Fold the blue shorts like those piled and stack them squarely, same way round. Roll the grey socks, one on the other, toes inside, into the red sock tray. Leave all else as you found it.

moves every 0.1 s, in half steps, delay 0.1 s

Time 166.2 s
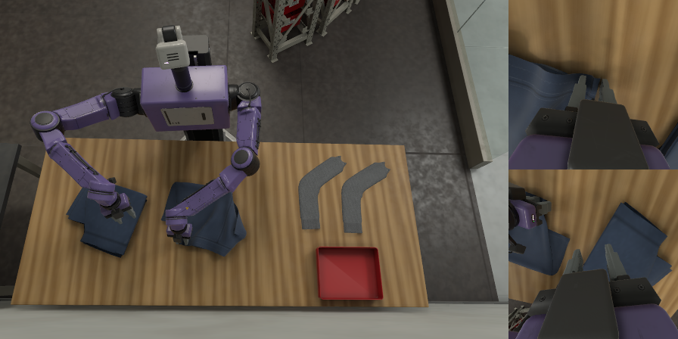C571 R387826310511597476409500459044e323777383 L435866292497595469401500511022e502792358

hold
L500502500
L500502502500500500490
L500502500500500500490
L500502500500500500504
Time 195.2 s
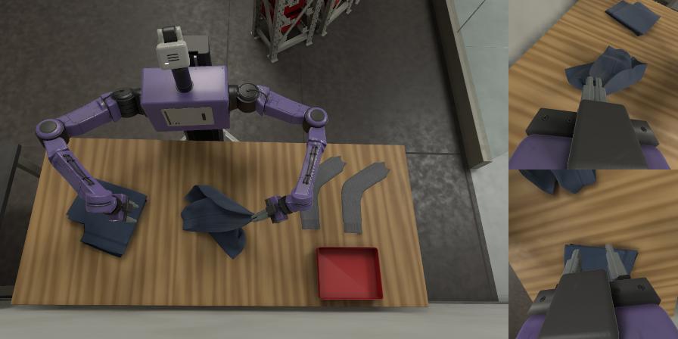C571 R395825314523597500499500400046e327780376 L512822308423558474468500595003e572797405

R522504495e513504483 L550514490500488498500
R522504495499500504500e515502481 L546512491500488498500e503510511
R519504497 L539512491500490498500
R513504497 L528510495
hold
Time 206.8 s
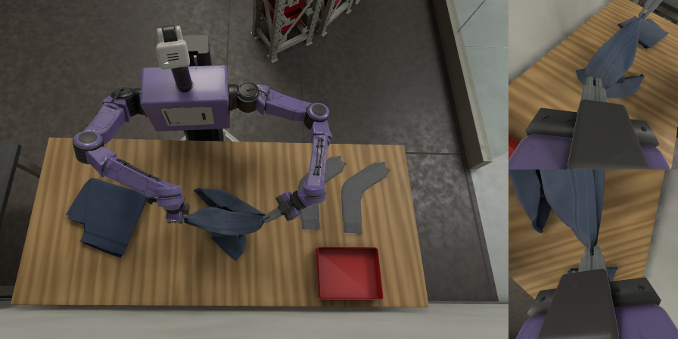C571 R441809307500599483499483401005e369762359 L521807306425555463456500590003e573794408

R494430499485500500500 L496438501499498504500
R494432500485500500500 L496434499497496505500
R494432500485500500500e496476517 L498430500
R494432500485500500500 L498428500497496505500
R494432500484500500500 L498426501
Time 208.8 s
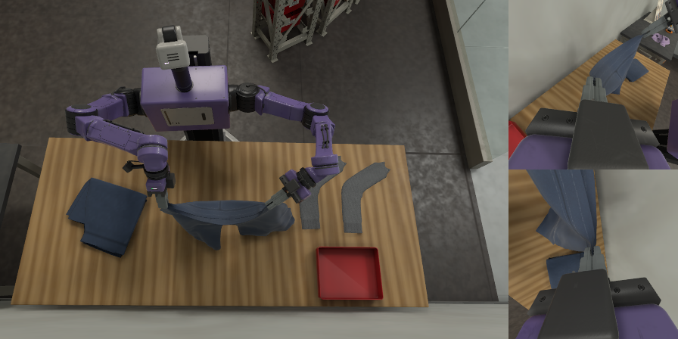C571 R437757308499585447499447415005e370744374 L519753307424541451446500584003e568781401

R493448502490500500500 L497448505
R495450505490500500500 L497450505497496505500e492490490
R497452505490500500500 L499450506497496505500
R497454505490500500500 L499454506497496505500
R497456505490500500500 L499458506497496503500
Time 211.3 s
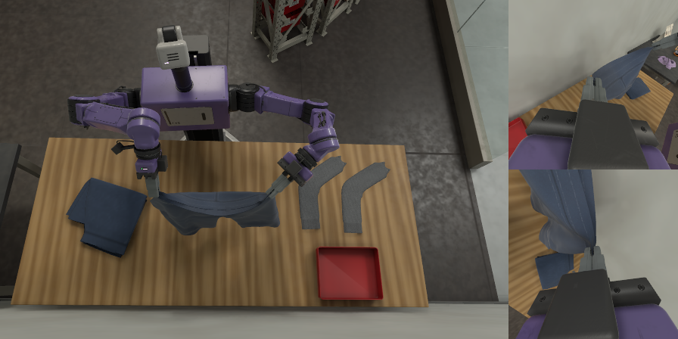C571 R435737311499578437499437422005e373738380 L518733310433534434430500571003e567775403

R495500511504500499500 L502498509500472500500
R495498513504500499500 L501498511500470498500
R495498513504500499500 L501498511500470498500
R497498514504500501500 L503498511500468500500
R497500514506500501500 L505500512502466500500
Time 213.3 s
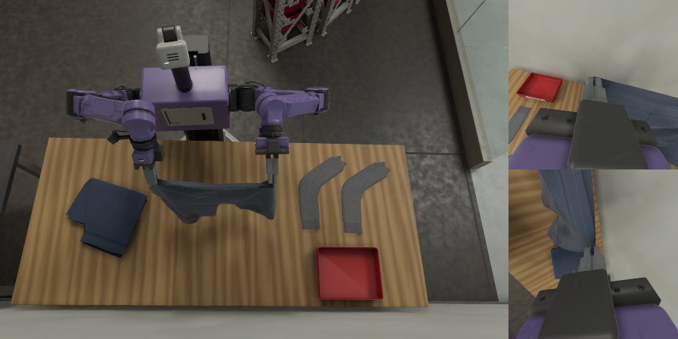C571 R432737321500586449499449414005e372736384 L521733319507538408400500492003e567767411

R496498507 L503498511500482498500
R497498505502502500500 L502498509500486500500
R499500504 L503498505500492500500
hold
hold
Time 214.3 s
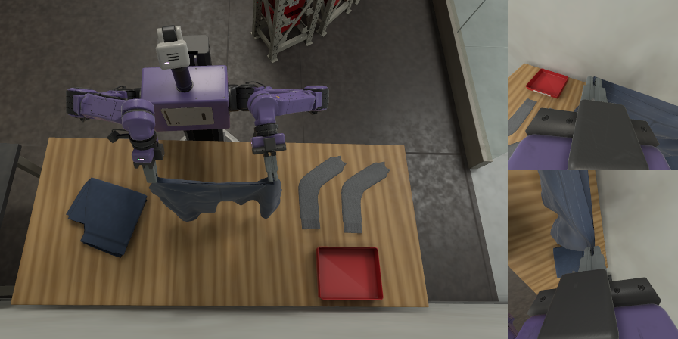C571 R432737322499587450499450413005e372735385 L521733321515538409401500483003e565764411

hold
hold
hold
hold
hold
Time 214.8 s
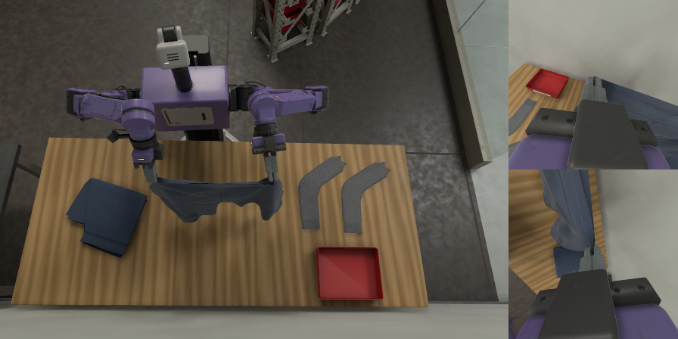C571 R432737322499587450499450413005e372735385 L521733321515538409401500483003e565764411

hold
hold
hold
B500500497
B498500490
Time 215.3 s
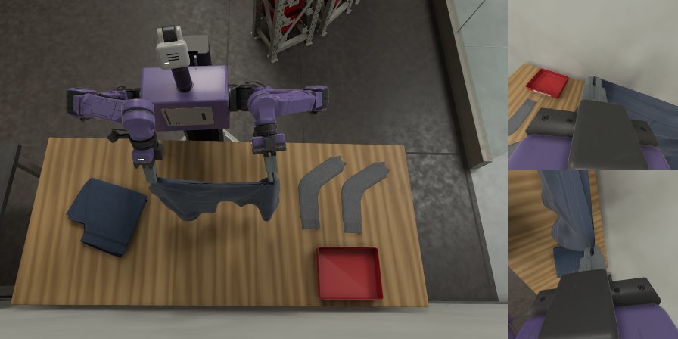C571 R432737322499587450499450413005e372735385 L521733321515538409401500484003e565764411

B496500480
L498498500 B494500468
R493498502 B492500458
L496498499 B489500448
R493498502 B488501440
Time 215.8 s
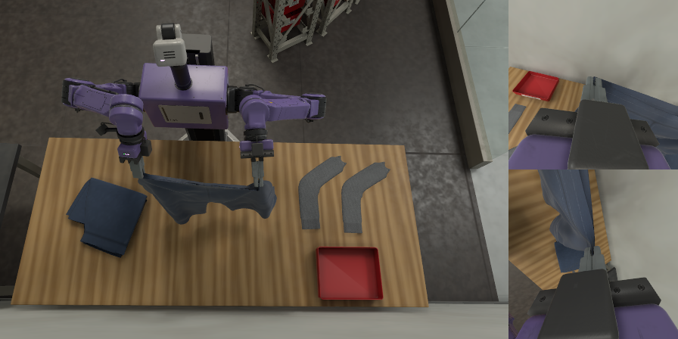C571 R417737327493587451488450414005e365735397 L505733315504538407400500496003e560764399

B487501433
L498498501 B486501428
B484501423
B484501419
R497498503 B484501418
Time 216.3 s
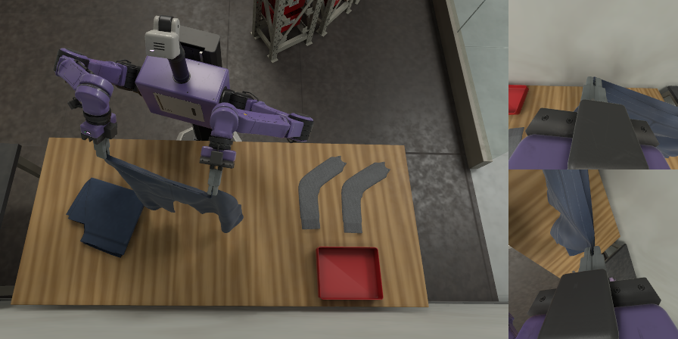C571 R387737346480587454466450420005e356735427 L469733310479538410403500522003e544764376

B484501418
B484501419
B484501422
B485501426
B486501432
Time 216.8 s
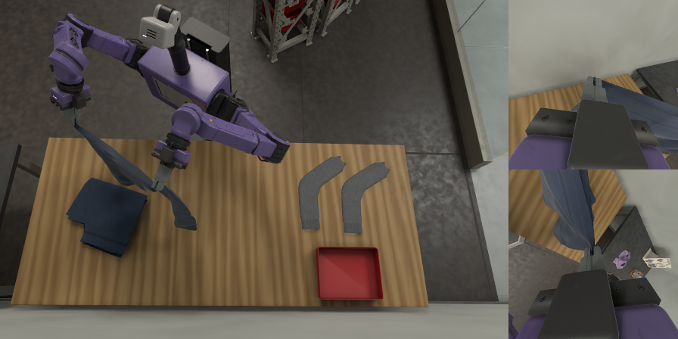C571 R362737374468587462444450434005e355735461 L430733316454538419413500549003e521764358

B488501439
L502500499 B490501448
R502498499 B492501457
L503500497 B493500467
B495500478
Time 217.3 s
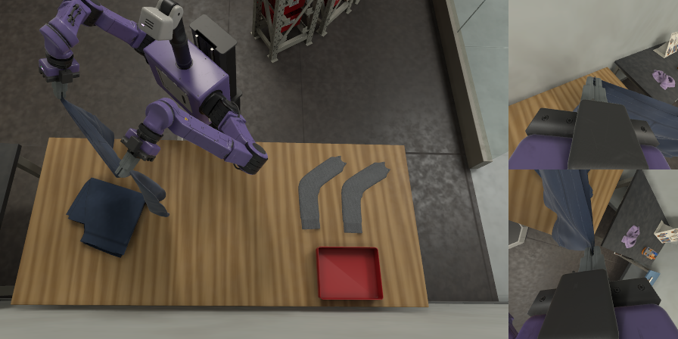C571 R351737395461587468433450445005e360735481 L407733325440538429423500564003e504764350

R502500499500500500500 B497500489
L505500497 B496500497
B488500500
R502498500 B476500500
B463500500
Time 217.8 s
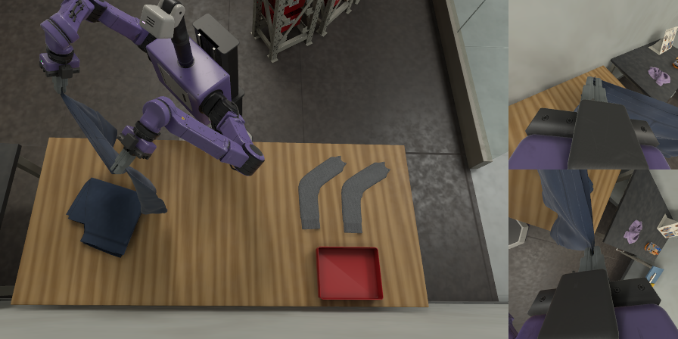C571 R352738399461587469432451446005e364735486 L407734328439538431425500566003e506764352

B453500500
B444500500
B438500500
L502498500 B434500500
B433500500
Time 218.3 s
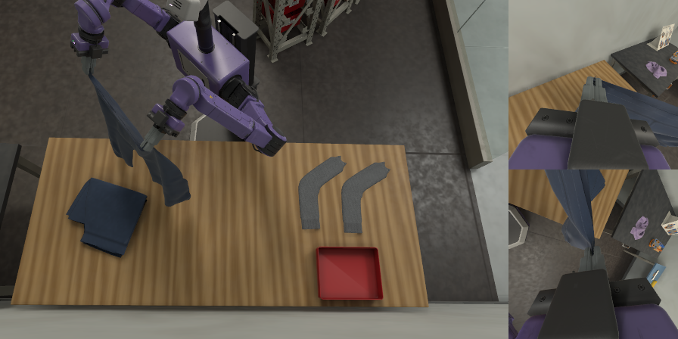C571 R375737420461587469432450446005e386735507 L430733350439538430425500566003e528764373

B435500500
B439500500
B445500499
B453500499
B464500500
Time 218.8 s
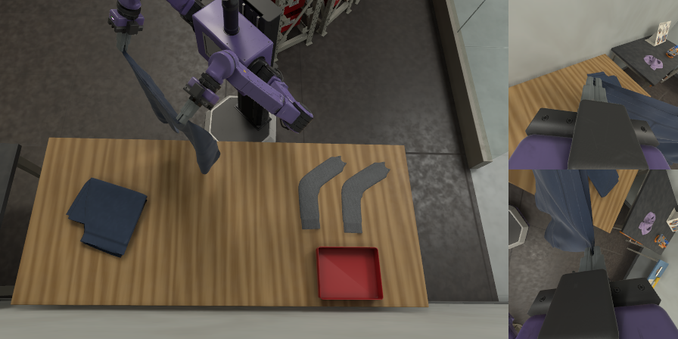C571 R398737442461586469432450447005e408735528 L453732371439537430425500566003e550764393

B476500500
B489500500
B497500504
B498500514
B495500526
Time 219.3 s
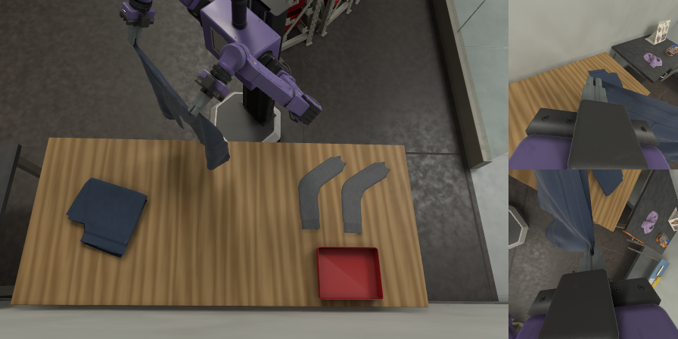C571 R403737444462587468433450445005e413735531 L459733374440538430424500565003e557764399

L510496502 B492500538
R511494505 B489500548
B487499558
L504500499 B486499566
B485499572
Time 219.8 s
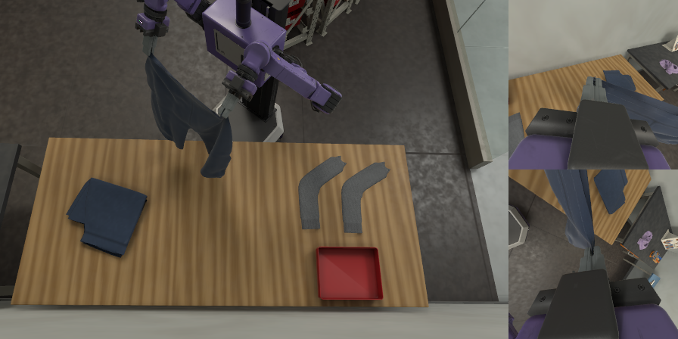C571 R422737431468587462444450434005e416735518 L490733374454538420413500550003e582764415

R500500500 B484499576
B483499580
R503498503 B482499581
B482499580
B483499578
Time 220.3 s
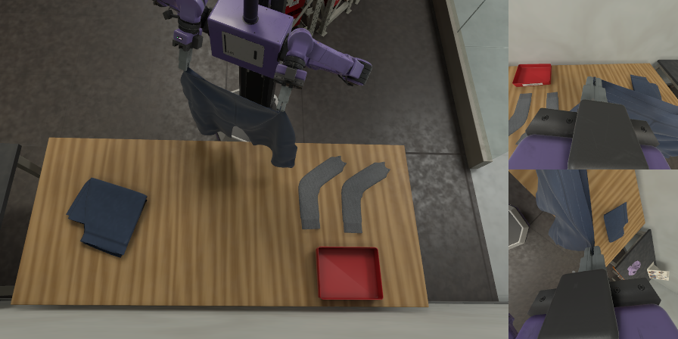C571 R456737419480587454465450421005e424735500 L537733383478538410403500524003e613765449

L500498502500498500500 B484499575
B485499569
B487499560
R496498501 L498498500 B489499551
R494500500e498504493 B491500541
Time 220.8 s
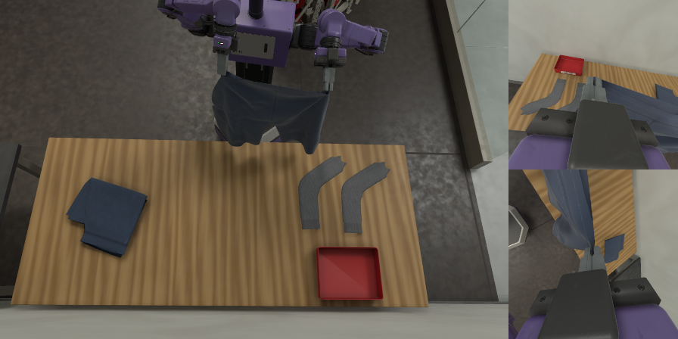C571 R485737416491587451485450415005e435735488 L573733401500538407400500499003e630765483

B493500530
L497500497 B496500519
R494500500
L497500497
hold
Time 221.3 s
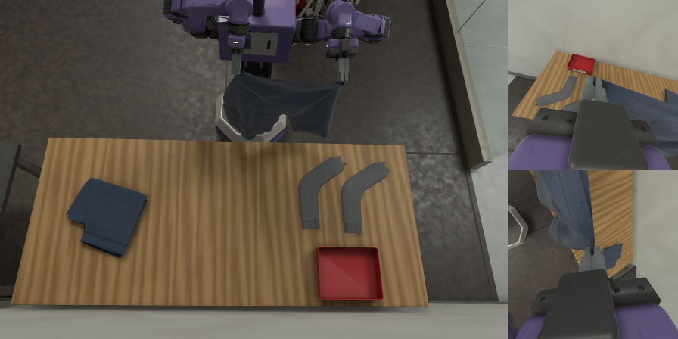C571 R492737417495587450490450414005e438736484 L581733407506538408400500493003e633764492

hold
hold
hold
hold
hold
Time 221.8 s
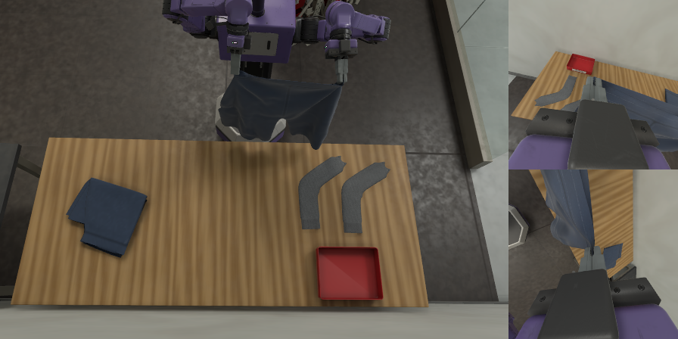C571 R492737417495587450490450414005e438736484 L580733406506538408400500493003e633764492

hold
hold
hold
hold
hold
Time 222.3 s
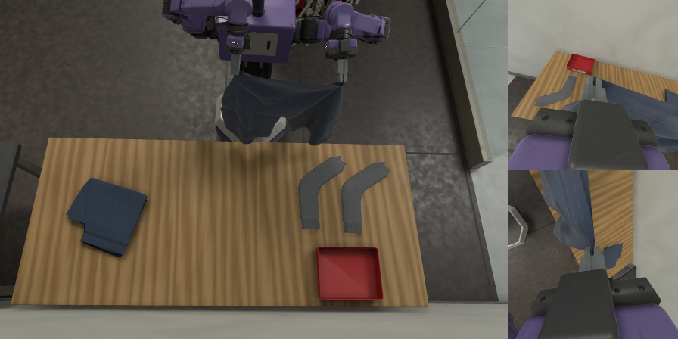C571 R491737417495587450490450414005e437736484 L580733406506538408400500493003e633764492

hold
hold
hold
hold
hold
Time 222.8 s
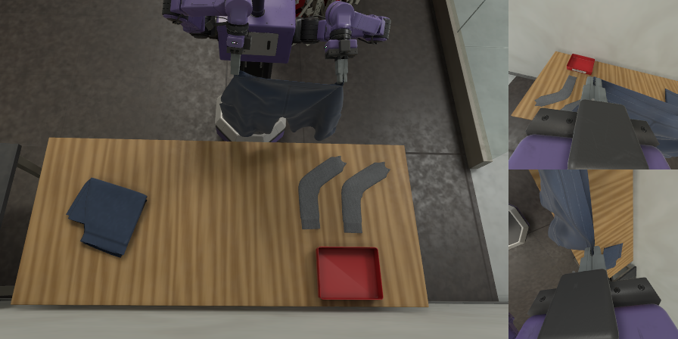C571 R491737417495587450490450414005e437736484 L580733406506538408400500493003e633764492

hold
hold
hold
hold
hold
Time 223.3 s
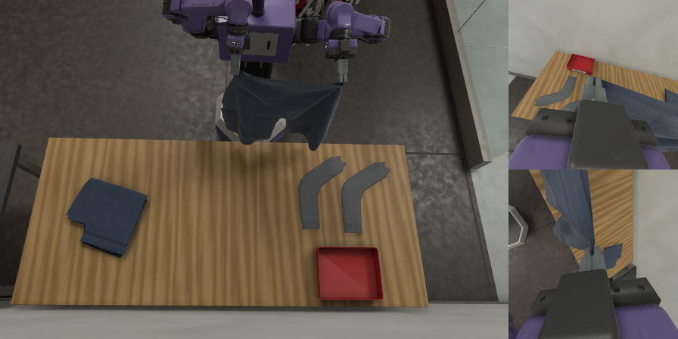C571 R491737417495587450490450414005e438736484 L580733406506538408400500493003e633764492

hold
hold
hold
hold
hold
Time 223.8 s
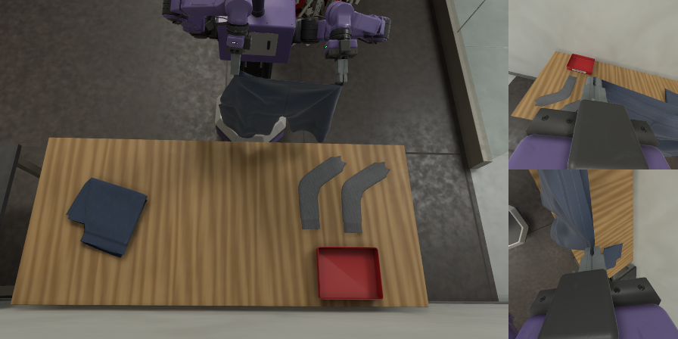C571 R491737417495587450490450414005e438736484 L580733406506538408400500493003e633764492

hold
hold
hold
hold
hold
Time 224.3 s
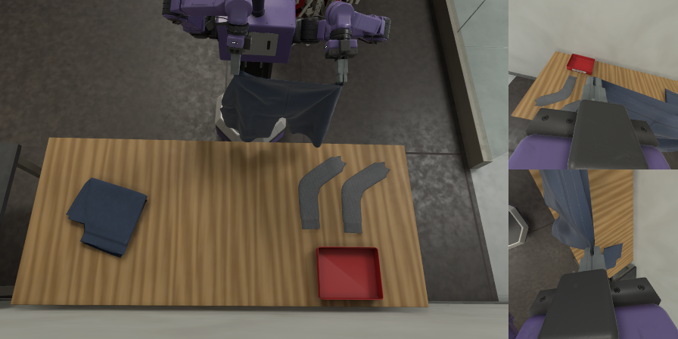C571 R491737417495587450490450414005e438736484 L580733406506538408400500493003e633764492

hold
hold
R484500506 L485500509
R470500511500498500500 L469500517502498500500
R455502516 L454502526
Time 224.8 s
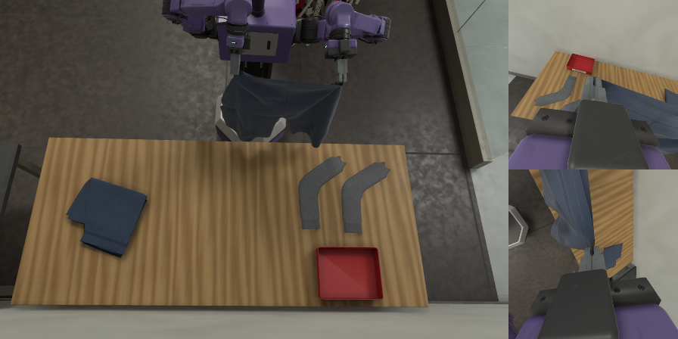C571 R490737417495587450490450414005e436736485 L579733407506538408400500493003e632763492

R446502519502498500500 L445502532504498499500
R441504520504498501500 L442504533
R441506520504496501500 L442506533504498499500
R441508520e443516513 L442508533504498501500
R439510522504496501500 L438512534504498501500
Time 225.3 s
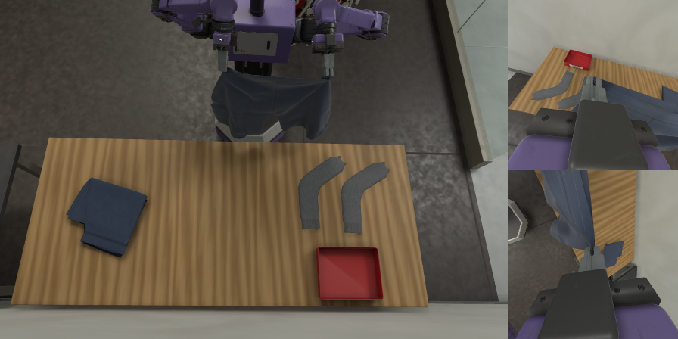C571 R479738421496587451492451413005e425738488 L567734413507540409400500492003e628757491

R435514521 L436514534504498501500e471468493
R433516520504496501500 L434516533504498499500
R433518520504496501500 L434518533504498499500
R435520521504496499500 L434522533504498499500
R434524518504496499500 L435524529504496501500
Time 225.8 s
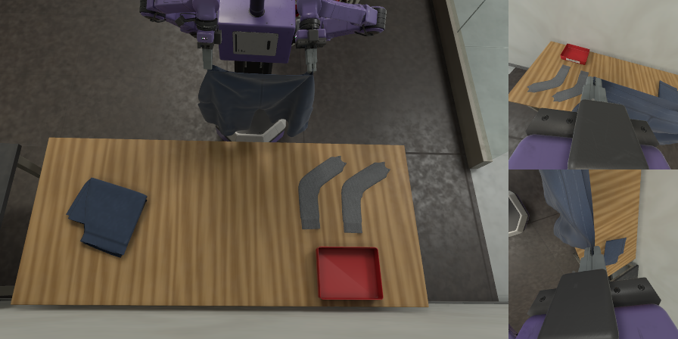C571 R466742425497588453495453412005e413742492 L554738420509543410400500491003e622750491

R434526518504496499500 L434526527506496501500
R435528515504496501500 L435530523e458466494
R437530513504496501500 L435530519506498500500e457470491
R438534509504496501500 L439534514506498500500e458474487
R438538507506496501500 L440538510508498500500
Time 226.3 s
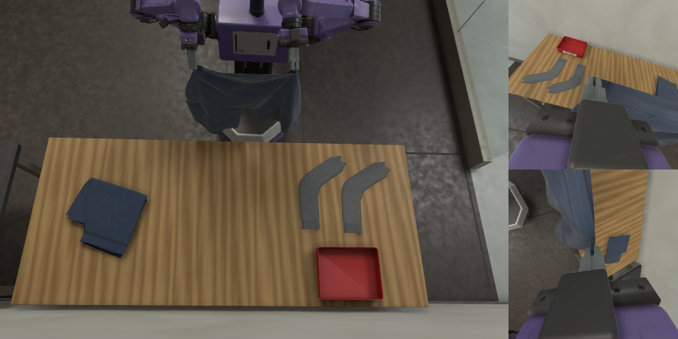C571 R452748428499589455497455411005e402749496 L541744425510546412401500488003e613743490

R437546505508498500500 L439546505510498502500
R435554504510498500500e456548510 L437556505510500502500
R435566504510500500500e454554509 L435568502512500503500
R437576505510500500500 L435580504512500501500
R439586505510500500500 L439588503512500501500e453490472
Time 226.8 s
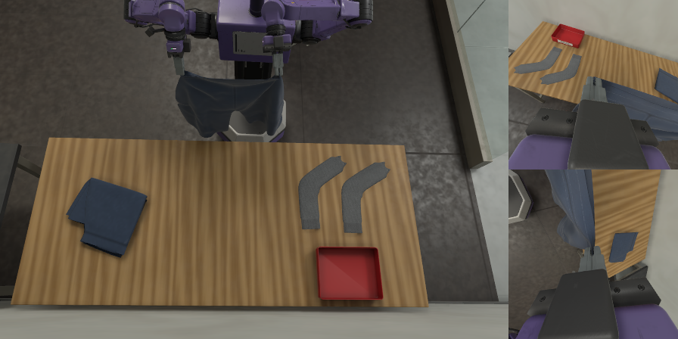C571 R439759429499592460498460408005e393759499 L528756425510552415401500488003e604739487

R443594506510500500500 L443594504512500501500e456496469
R449598506510500500500 L451598504512500501500e461502466
R460598504510500500500 L460600504514500501500e465504467
R470598503510500500500 L470600503512502501500e475508469
R481596503508500500500 L481598501512502503500e483514469
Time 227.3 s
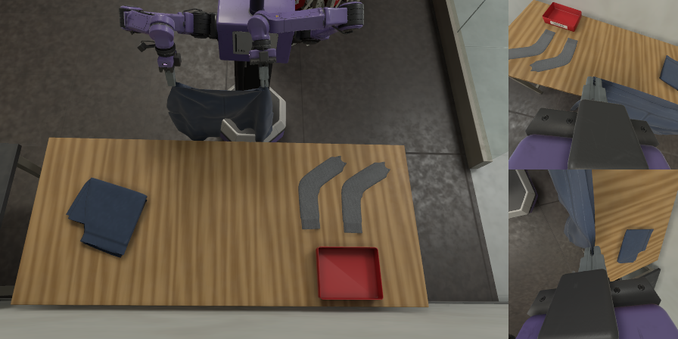C571 R429779430500594467498467406005e385772503 L518775426510559420401501488003e596739480

R487596501508500500500 L489598501512502503500e489518468
R492598498 L494598499510502502500e492522465
R495600495506500501500 L495602495510502500500e491524463
R496602493504500501500 L496604491510502500500e491528461
R497598489504500499500 L497602487510504500500e492532459
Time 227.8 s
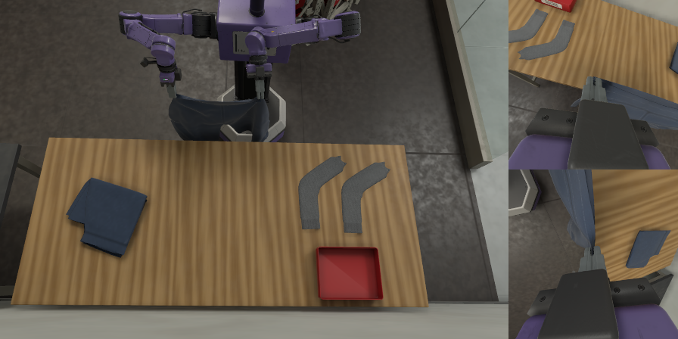C571 R427800429499596471498471404005e381782505 L516796425508565425401500489003e593743473

R497596487504500499500 L497598487508504502500e494534459
R498590483 L500590484508504502500e494536459
R499584481 L499584481508502502500e493536461
R499578471496500501500 L499578471508502500500e496540460
R499572461494500500500 L499574461506502500500
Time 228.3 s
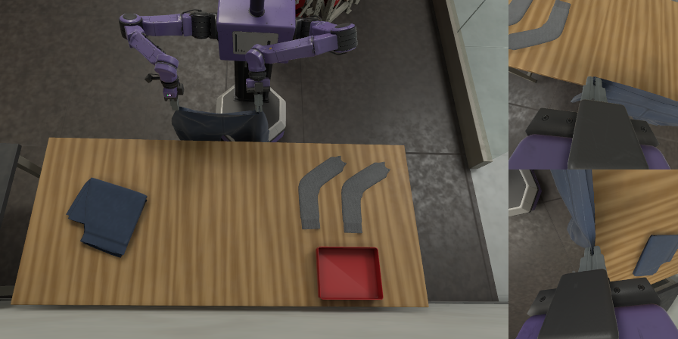C571 R427818425500596473498473404005e380787506 L515815421506570428400500491003e592750465

R499568448490500500500 L500570449506504500500
R499564438490500500500 L501566438
R498560432489500501500 L501560430506504501500e501554463
R500556426489500501500 L500558424e500556465
R498552423489500501500 L501552422504502501500e500554467
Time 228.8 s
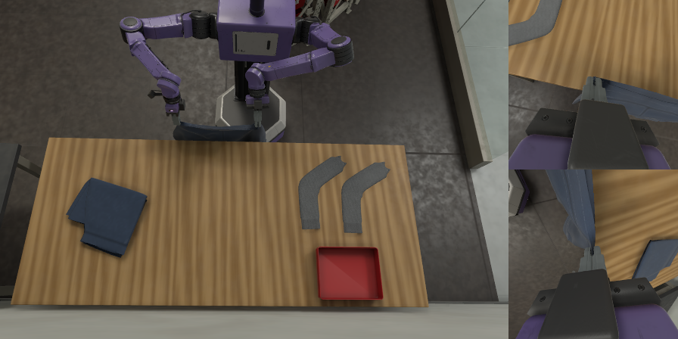C571 R427832413499595468498468405005e381788500 L515829409505573431400500494003e591760457

R498548423488500499500 L501548422504502501500e497550472
R498542425488500499500 L500542424504502501500e496546476
R499538428488500499500 L499538428504502501500
R499534430487500501500 L499534430504502501500
R499532430487500501500 L501532430504504501500
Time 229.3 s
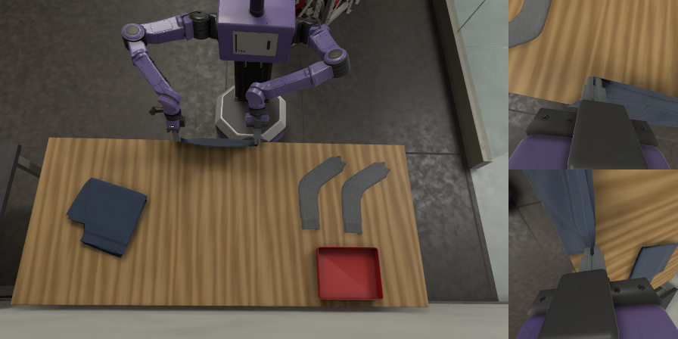C571 R426841398500592461498461408005e384788492 L515838394504575434400500495003e589770452

R498530432489500501500 L500530432504504501500
R498526432489500501500 L500528432504502501500e488538483
R500524432490500500500 L500526432504502501500
R500522434488500499500e522510460 L500524432504502499500
R499522436490500500500e521514464 L500522434
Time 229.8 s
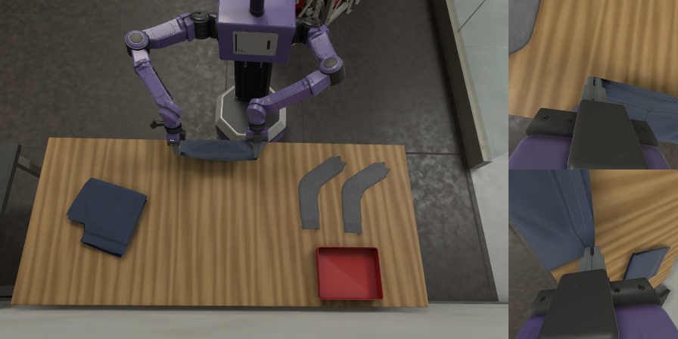C571 R426848384499590455498455410005e389788483 L514844380502577437400500497003e586777448

R499518438490500500500 L499518436502502500500
R499516440490500500500 L500516440502502500500
R500514440490500500500 L500514440502502500500
R499514444491500502500 L501514445502502500500
R499510446491502502500 L499512446502500500500e473532491
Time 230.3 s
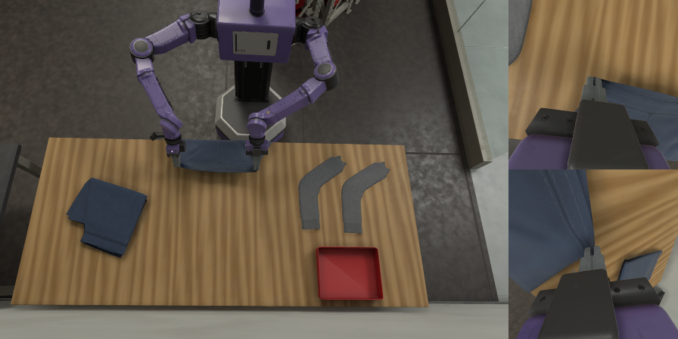C571 R426851372500587450498450413005e394790476 L514848368502579439400500498003e581783446

R498510450 L500510451502500500500
R499508454492500500500 L499508454502500500500
R499504469 L502504467
L500502484
hold
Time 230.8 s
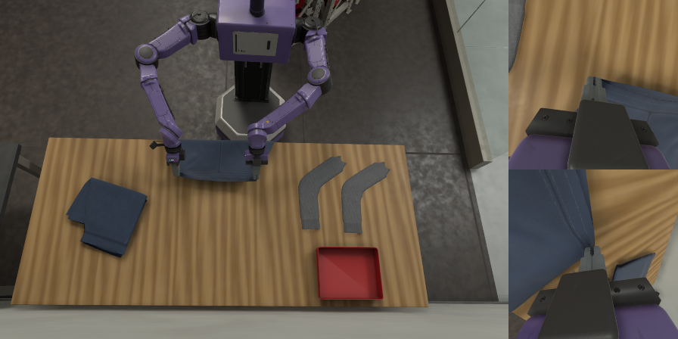C571 R426853364499585447499447415005e398792471 L514850360501580440400500498003e576787445

hold
hold
hold
hold
R500500500 B502500500
